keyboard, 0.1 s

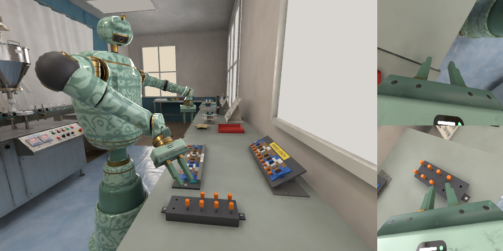R -16 272 482, 50 71 -49, -79 13 -61, 26. L -7 245 1266, 0 100 0, -100 0 -7, 42. Base. Camera 365, 0 21 98, 100 2 0

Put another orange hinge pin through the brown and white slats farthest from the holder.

R> f6 s10 k1 q1 j1
